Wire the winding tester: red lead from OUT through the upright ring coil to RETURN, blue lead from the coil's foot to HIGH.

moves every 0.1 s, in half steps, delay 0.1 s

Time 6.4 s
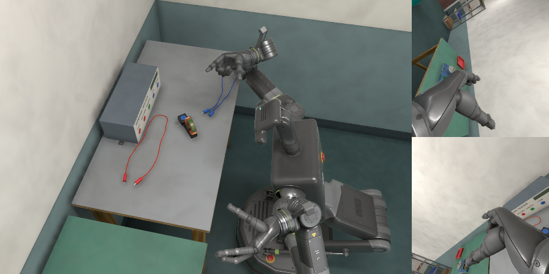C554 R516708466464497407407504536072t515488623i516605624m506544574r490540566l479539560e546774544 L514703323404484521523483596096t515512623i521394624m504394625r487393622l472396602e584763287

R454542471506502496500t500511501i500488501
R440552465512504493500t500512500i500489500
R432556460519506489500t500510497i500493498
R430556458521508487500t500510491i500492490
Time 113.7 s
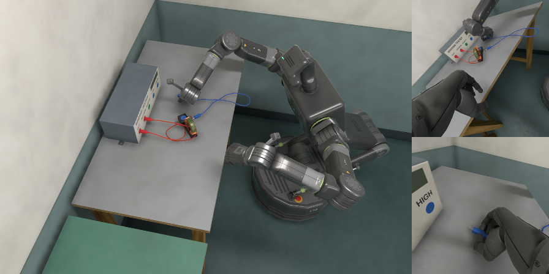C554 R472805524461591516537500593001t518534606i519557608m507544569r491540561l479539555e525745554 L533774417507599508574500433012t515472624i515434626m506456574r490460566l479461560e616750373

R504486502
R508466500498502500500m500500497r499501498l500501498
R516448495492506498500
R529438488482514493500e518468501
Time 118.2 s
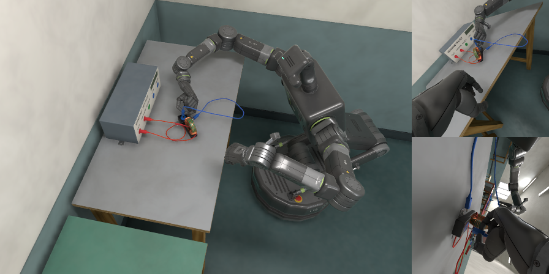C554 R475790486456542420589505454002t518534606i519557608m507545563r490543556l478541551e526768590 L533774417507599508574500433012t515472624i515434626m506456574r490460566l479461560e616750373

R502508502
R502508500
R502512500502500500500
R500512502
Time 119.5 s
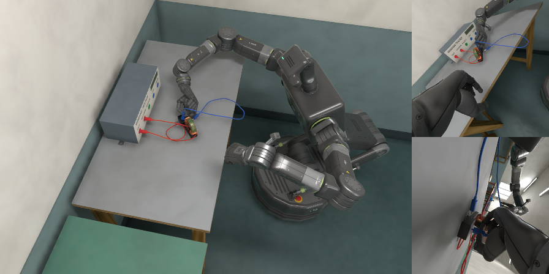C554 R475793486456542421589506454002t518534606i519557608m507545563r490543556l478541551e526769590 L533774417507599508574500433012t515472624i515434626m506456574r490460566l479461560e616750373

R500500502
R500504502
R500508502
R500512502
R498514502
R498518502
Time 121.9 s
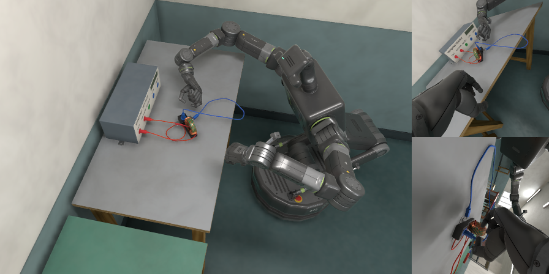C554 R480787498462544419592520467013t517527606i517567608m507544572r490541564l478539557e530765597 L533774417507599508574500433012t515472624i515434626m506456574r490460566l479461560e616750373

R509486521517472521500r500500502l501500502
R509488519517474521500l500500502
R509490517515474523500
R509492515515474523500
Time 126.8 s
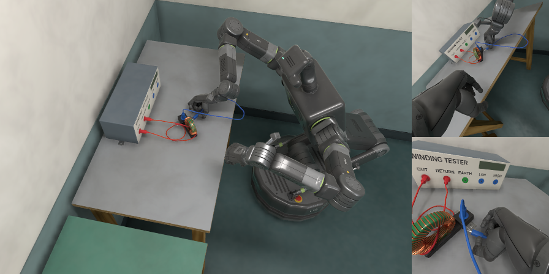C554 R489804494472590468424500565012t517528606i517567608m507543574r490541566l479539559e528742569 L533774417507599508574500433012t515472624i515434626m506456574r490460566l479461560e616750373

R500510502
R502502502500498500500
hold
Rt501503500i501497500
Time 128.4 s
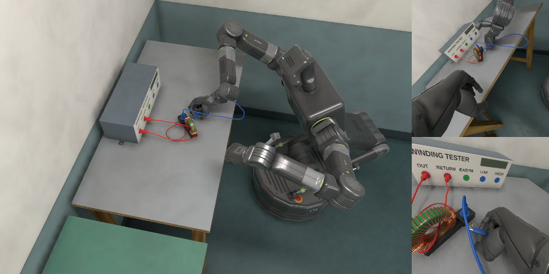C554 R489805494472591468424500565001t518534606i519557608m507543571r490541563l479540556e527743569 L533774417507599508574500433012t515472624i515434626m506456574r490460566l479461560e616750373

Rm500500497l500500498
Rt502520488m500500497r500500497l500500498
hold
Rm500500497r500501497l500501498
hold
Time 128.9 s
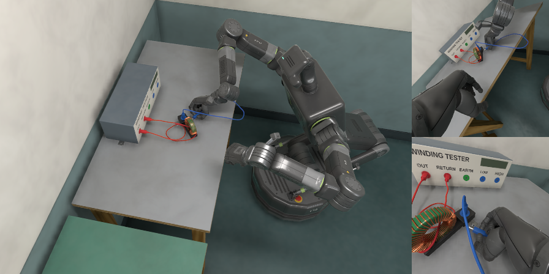C554 R489805494472591468424500565000t518535606i518557608m507543566r491541559l479540554e527743569 L533774417507599508574500433012t515472624i515434626m506456574r490460566l479461560e616750373

hold
R501480514500502500500m500501498r499501498l500501498
R499462526498504498500
R492450542494514498500
R483448551492526496500e516484529
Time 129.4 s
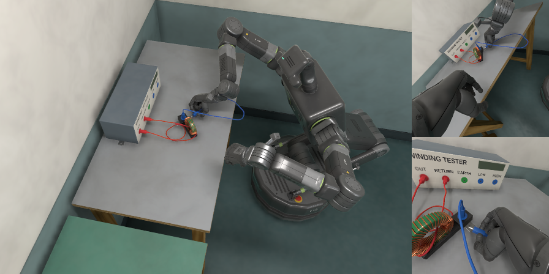C554 R489800498472590468426501567001t518535606i518557608m507544563r490542556l478542551e530741574 L533774417507599508574500433012t515472624i515434626m506456574r490460566l479461560e616750373

R477458549490532493500e515484519
R474468543490534491500e507494510
R474480539490534491500
R472484537490534493500
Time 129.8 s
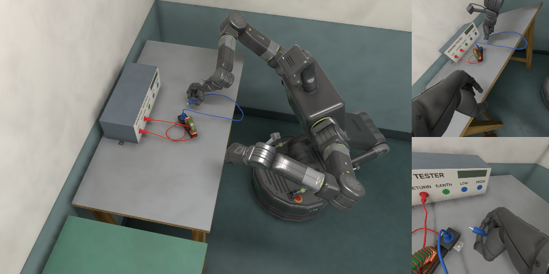C554 R484792507469590469444510582001t518535606i518557608m507544563r490542556l478542551e532739578 L533775417507599508574500433012t515472624i515434626m506456574r490460566l479461560e616750373

R472486537490536493500
R472490535490536493500
R472494535490534493500
R470496534490534493500
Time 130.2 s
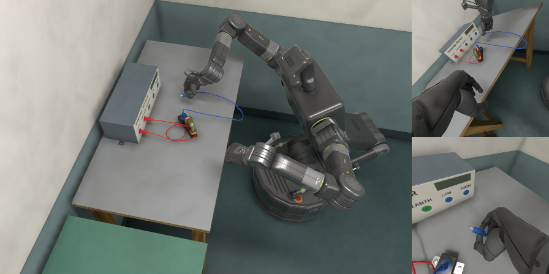C554 R478790514466589470465518592001t518535606i518557608m507544563r490542556l478542551e531740578 L533774417507599508574500433012t515472624i515434626m506456574r490460566l479461560e616750373

R468498534488534493500
R466500534488534493500
R462504534490534493500
R458508536490534493500
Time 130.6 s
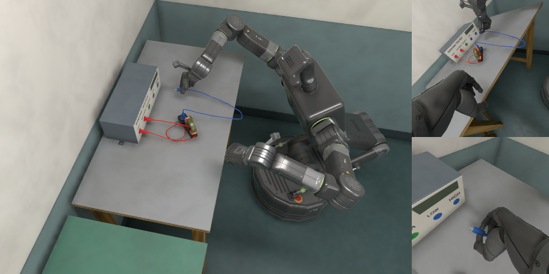C554 R469790522463589472494527596001t518535606i518557608m507544563r490542556l478542551e529743577 L533774417507599508574500433012t515472624i515434626m506456574r490460566l479461560e616750373

R450516537490532493500
R442520539492530496500
R446520529494518498500
R461516518498508500500
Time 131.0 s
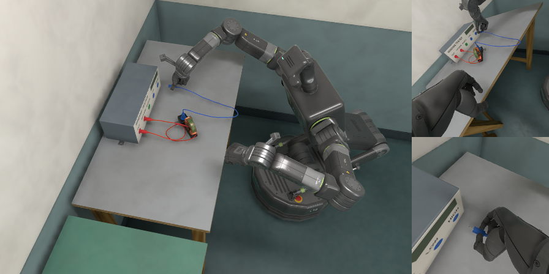C554 R458795530461589475517533593001t518535606i518557608m507544563r490542556l478542551e526748573 L533774417507599508574500433012t515472624i515434626m506456574r490460566l479461560e616750373

R481508509
R496500504
hold
hold
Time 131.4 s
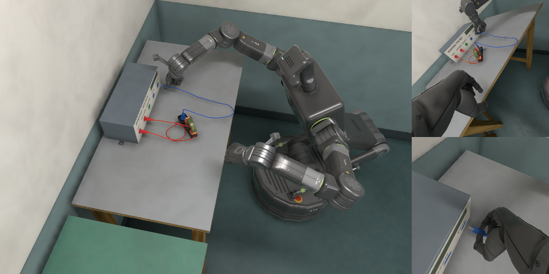C554 R454796531461589476519533592001t518535606i518557608m507544563r490542556l478542551e525749572 L533774417507599508574500433012t515472624i515434626m506456574r490460566l479461560e616750373

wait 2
R502498502
hold
R498498502500496500500
R494498502500494502500
R492498502
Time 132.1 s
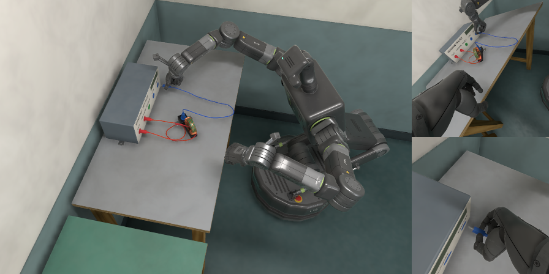C554 R453796531461589475517533593001t518535606i518557608m507544563r490542556l478542551e525749572 L533774417507599508574500433012t515472624i515434626m506456574r490460566l479461560e616750373

R492498504500498502500
R492498504500498500500
R490498503
R490498503
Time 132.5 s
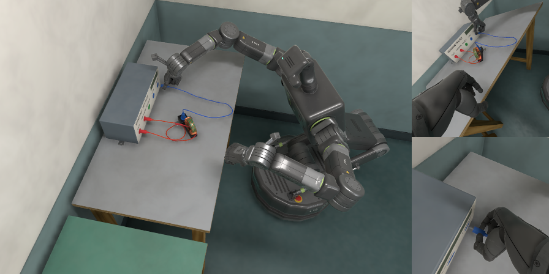C554 R451796532461588475515533593001t518535606i518557608m507544563r490542556l478542551e525749572 L533774417507599508574500433012t515472624i515434626m506456574r490460566l479461560e616750373

R492498504
R490498503
R488498503
R486498503
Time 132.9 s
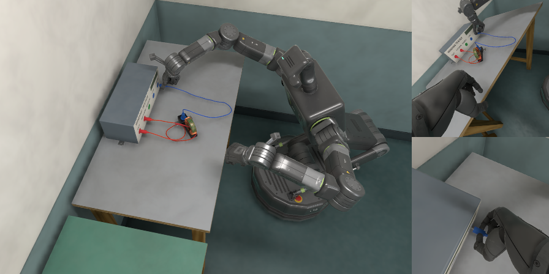C554 R449796532461589475515533593001t518535606i518557608m507544563r490542556l478542551e524750570 L533774417507599508574500433012t515472624i515434626m506456574r490460566l479461560e616750373

R502498502
Rt503519489i505480486m500501500r500501500
hold
hold
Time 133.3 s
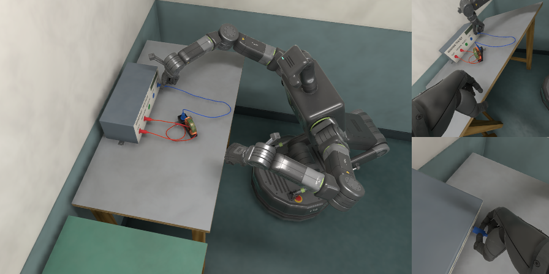C554 R448796532461588474515533593001t518535606i518557608m507544563r490542556l478542551e524750570 L533774417507599508574500433012t515472624i515434626m506456574r490460566l479461560e616750373

hold
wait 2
R500498500
R496498502
R492496502
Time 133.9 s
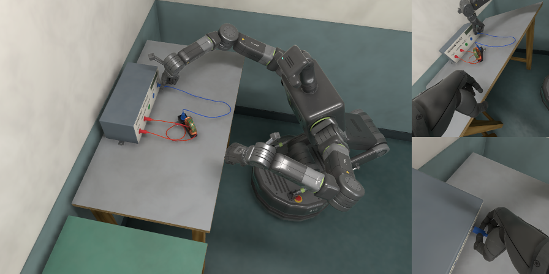C554 R448796532461589475515533593001t518535606i518557608m507545563r490543556l478542551e524750570 L533774417507599508574500433012t515472624i515434626m506456574r490460566l479461560e616750373

R488496503
R486498503
R484498503
R482498503
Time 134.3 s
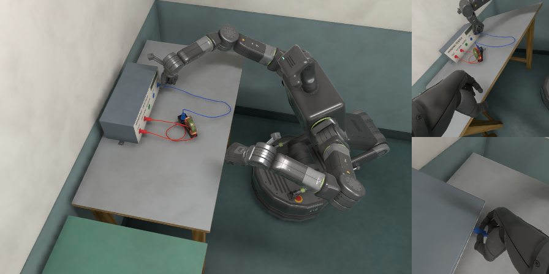C554 R447796532461589475515533593001t517535606i518557608m507545563r490543556l478542551e524751568 L533774417507599508574500433012t515472624i515434626m506456574r490460566l479461560e616750373

R484496503
hold
R486498503
hold
hold
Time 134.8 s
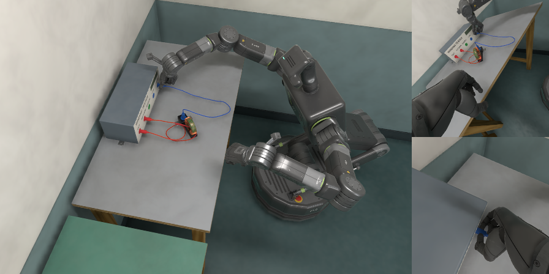C554 R447796532462589475516533593001t516535605i518557608m507545563r490543556l478542551e524751567 L533774417507599508574500433012t515472624i515434626m506456574r490460566l479461560e616750373

R488498503t503514493i503485491
R492498502t501504498i501495498
R494498502t500499500i500501500
R498500502t500498500
R502500502t500497501i500501500
R508496504t501497501i500501500
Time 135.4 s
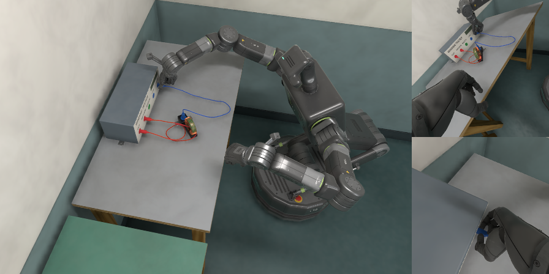C554 R446796532461588475515533593003t515535605i518559609m507545563r490543556l478542551e524751568 L532775417507599508574500433012t515472624i515434626m506456574r490460566l479461560e616750373

R514484507500498500500t500493502i499507500m500499502r500499502l500499501
R517468511500496502500t501493500i499508499m500499506r500498504l500498504
R525448519500490502500t501496500i499505499r500499503l500499503
R533434526502482502500t501500500m499500506r500499506l501499505
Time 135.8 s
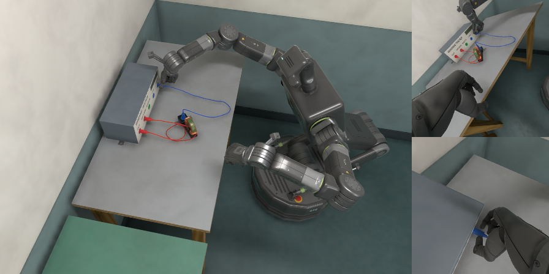C554 R448793533461588474513533593012t516528607i517565608m507544565r490542558l478541552e525749571 L533774417507599508574500433012t515472624i515434626m506456574r490460566l479461560e616750373

R538428530502476502500m499500505
R538430530502472502500m500500505r500499505l500500503
R536434530502472502500r500500502l500500502
R533438528502476502500r500500502l500500502
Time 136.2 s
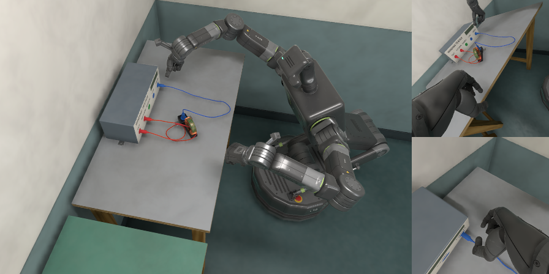C554 R456779539464588469497532595013t517527607i517567608m506544573r490540564l479540557e531743582 L533774417507599508574500433012t515472624i515434626m506456574r490460566l479461560e616750373

R525450521502486502500
R519466513500494502500
R510484507
R504494502l501499501
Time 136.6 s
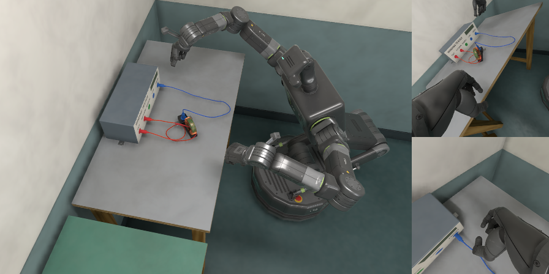C554 R461768543466588466485531594013t517528607i517567608m507544574r490540566l478540559e536740588 L533774417507599508574500433012t515472624i515434626m506456574r490460566l479461560e616750373

hold
hold
hold
hold
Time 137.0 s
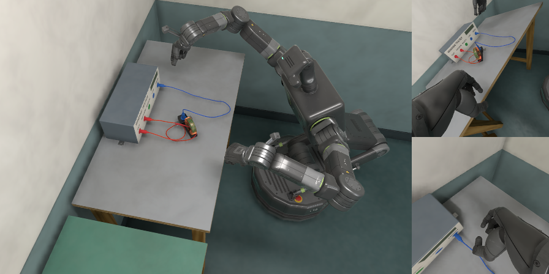C554 R461768543466588465485531594013t517528607i517567608m507544574r490540566l479539560e536740588 L533774417507599508574500433012t515472624i515434626m506456574r490460566l479461560e616750373

hold
hold
hold
hold
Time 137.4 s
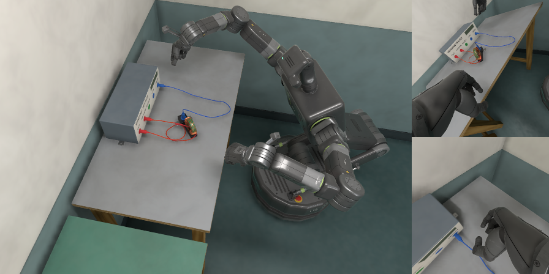C554 R461768543466588465485531594013t517528607i517567608m507544574r490540566l479539560e536740588 L533774417507599508574500433012t515472624i515434626m506456574r490460566l479461560e616750373

done
